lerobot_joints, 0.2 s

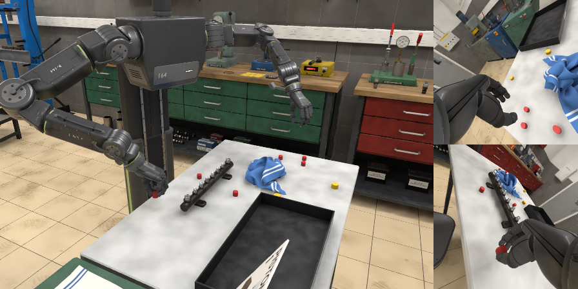R joints -22 68 -23 126 56 -35 -21, 291 -229 51, 0 -1 -100, 54 84 -1, 11, tips 13 27 104, 20 50 105, 6 50 105, -8 33 51, -18 33 47. L joints 100 95 -126 124 56 -35 29, 404 361 174, 0 0 -100, -97 26 0, 30, tips 13 -18 104, 18 -61 105, 4 -61 105, -10 -61 102, -23 -62 92. Torso joints 817. Base. Camera 1074 -710 603, -66 63 -40, 69 73 1
{"right_j1.pos": -22.2, "right_j2.pos": 67.6, "right_j3.pos": -22.9, "right_j4.pos": 125.8, "right_j5.pos": 56.1, "right_j6.pos": -34.6, "right_j7.pos": -21.0, "right_grip.pos": 13, "right_thumb_x.pos": 13.1, "right_thumb_y.pos": 26.7, "right_thumb_z.pos": 104.4, "right_index_x.pos": 20.1, "right_index_y.pos": 49.9, "right_index_z.pos": 105.3, "right_middle_x.pos": 5.6, "right_middle_y.pos": 50.4, "right_middle_z.pos": 104.9, "right_ring_x.pos": -8.4, "right_ring_y.pos": 33.4, "right_ring_z.pos": 51.5, "right_little_x.pos": -17.7, "right_little_y.pos": 32.9, "right_little_z.pos": 46.7, "left_j1.pos": 100.0, "left_j2.pos": 95.2, "left_j3.pos": -125.6, "left_j4.pos": 124.2, "left_j5.pos": 56.0, "left_j6.pos": -35.0, "left_j7.pos": 28.8, "left_grip.pos": 37, "left_thumb_x.pos": 12.7, "left_thumb_y.pos": -18.0, "left_thumb_z.pos": 104.4, "left_index_x.pos": 17.6, "left_index_y.pos": -60.6, "left_index_z.pos": 105.3, "left_middle_x.pos": 3.5, "left_middle_y.pos": -60.8, "left_middle_z.pos": 104.9, "left_ring_x.pos": -10.4, "left_ring_y.pos": -61.4, "left_ring_z.pos": 102.2, "left_little_x.pos": -23.1, "left_little_y.pos": -62.3, "left_little_z.pos": 91.9, "t1.pos": 817.0, "forward.pos": 0.0, "left.pos": 0.0, "turn_left.pos": 0.0}

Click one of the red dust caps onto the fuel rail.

{"right_j1.pos": -20.7, "right_j2.pos": 68.9, "right_j3.pos": -17.8, "right_j4.pos": 133.7, "right_j5.pos": 55.4, "right_j6.pos": -42.3, "right_j7.pos": -12.8, "right_grip.pos": 0, "right_thumb_x.pos": 14.1, "right_thumb_y.pos": 35.7, "right_thumb_z.pos": 102.4, "right_index_x.pos": 19.3, "right_index_y.pos": 45.9, "right_index_z.pos": 104.1, "right_middle_x.pos": 5.3, "right_middle_y.pos": 47.2, "right_middle_z.pos": 103.9, "right_ring_x.pos": -8.4, "right_ring_y.pos": 33.4, "right_ring_z.pos": 49.5, "right_little_x.pos": -17.5, "right_little_y.pos": 32.9, "right_little_z.pos": 45.6, "left_j1.pos": 100.1, "left_j2.pos": 95.4, "left_j3.pos": -125.4, "left_j4.pos": 124.3, "left_j5.pos": 56.4, "left_j6.pos": -35.3, "left_j7.pos": 28.5, "left_grip.pos": 37, "left_thumb_x.pos": 12.6, "left_thumb_y.pos": -18.0, "left_thumb_z.pos": 103.9, "left_index_x.pos": 17.6, "left_index_y.pos": -61.1, "left_index_z.pos": 105.4, "left_middle_x.pos": 3.5, "left_middle_y.pos": -60.8, "left_middle_z.pos": 105.0, "left_ring_x.pos": -10.4, "left_ring_y.pos": -61.3, "left_ring_z.pos": 102.3, "left_little_x.pos": -23.0, "left_little_y.pos": -62.3, "left_little_z.pos": 91.9, "t1.pos": 815.5, "forward.pos": 0.0, "left.pos": 0.0, "turn_left.pos": 0.0}
